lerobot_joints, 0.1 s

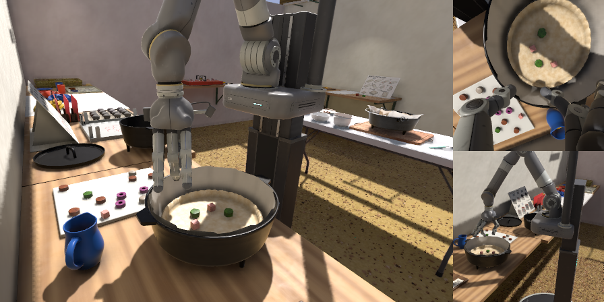R joints -6 27 6 123 -7 36 -52, 482 100 170, -3 5 -100, 61 79 2, 47, tips 0 -36 176, 30 125 157, 0 34 179, -30 116 165. Torso joints 836. Base. Camera 810 601 439, -66 -66 -35, -72 70 5
{"j1.pos": -6.2, "j2.pos": 27.1, "j3.pos": 5.6, "j4.pos": 123.5, "j5.pos": -7.4, "j6.pos": 35.6, "j7.pos": -51.7, "grip.pos": 31, "thumb_x.pos": 0.0, "thumb_y.pos": -36.3, "thumb_z.pos": 176.0, "index_x.pos": 30.3, "index_y.pos": 124.8, "index_z.pos": 156.8, "middle_x.pos": 0.0, "middle_y.pos": 34.2, "middle_z.pos": 178.5, "ring_x.pos": -30.3, "ring_y.pos": 115.6, "ring_z.pos": 164.7, "t1.pos": 835.7, "forward.pos": 0.0, "left.pos": 0.0, "turn_left.pos": 0.0}

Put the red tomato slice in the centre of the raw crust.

{"j1.pos": -4.7, "j2.pos": 27.1, "j3.pos": 4.1, "j4.pos": 122.9, "j5.pos": -4.7, "j6.pos": 36.4, "j7.pos": -48.2, "grip.pos": 31, "thumb_x.pos": 0.0, "thumb_y.pos": -36.4, "thumb_z.pos": 176.0, "index_x.pos": 30.3, "index_y.pos": 125.2, "index_z.pos": 156.7, "middle_x.pos": 0.0, "middle_y.pos": 34.3, "middle_z.pos": 178.5, "ring_x.pos": -30.3, "ring_y.pos": 121.2, "ring_z.pos": 159.6, "t1.pos": 835.7, "forward.pos": 0.0, "left.pos": 0.0, "turn_left.pos": 0.0}
